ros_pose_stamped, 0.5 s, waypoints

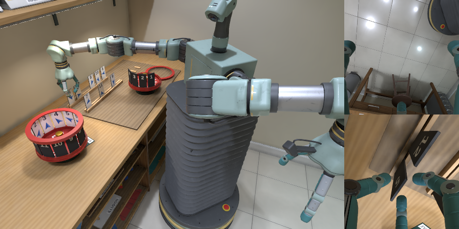R 634 -460 104, 0 0 -100, -71 71 0, 39, tips 0 -27 146, 24 14 146, -24 14 147. L 164 588 339, 0 0 -100, 0 -100 0, 142, tips 0 82 147, 71 -41 147, -71 -41 147. Base. Camera 587 713 759, -36 -71 -61, -90 43 3
right_pose: {position: {x: 0.6337, y: -0.4599, z: 0.1044}, orientation: {x: 0.382, y: -0.924, z: -0.001, w: 0.000}}
right_gripper: {position: 0.0388}
right_thumb: {thumb_x: 0.0000, thumb_y: -0.0275, thumb_z: 0.1464}
right_index: {index_x: 0.0236, index_y: 0.0139, index_z: 0.1465}
right_middle: {middle_x: -0.0237, middle_y: 0.0136, middle_z: 0.1467}
left_pose: {position: {x: 0.1644, y: 0.5878, z: 0.3390}, orientation: {x: 1.000, y: -0.001, z: -0.002, w: 0.001}}
left_gripper: {position: 0.1421}
left_thumb: {thumb_x: 0.0000, thumb_y: 0.0820, thumb_z: 0.1466}
left_index: {index_x: 0.0711, index_y: -0.0410, index_z: 0.1465}
left_middle: {middle_x: -0.0711, middle_y: -0.0410, middle_z: 0.1465}
base: {forward: 0.0000, left: 0.0000, turn_left: 0.000}

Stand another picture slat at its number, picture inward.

right_pose: {position: {x: 0.6319, y: -0.4602, z: 0.1050}, orientation: {x: 0.382, y: -0.924, z: -0.001, w: 0.000}}
right_gripper: {position: 0.0386}
right_thumb: {thumb_x: 0.0000, thumb_y: -0.0274, thumb_z: 0.1469}
right_index: {index_x: 0.0233, index_y: 0.0142, index_z: 0.1466}
right_middle: {middle_x: -0.0233, middle_y: 0.0138, middle_z: 0.1468}
left_pose: {position: {x: 0.1643, y: 0.5877, z: 0.3391}, orientation: {x: 1.000, y: -0.001, z: -0.001, w: 0.000}}
base: {forward: 0.0002, left: 0.0000, turn_left: 0.000}
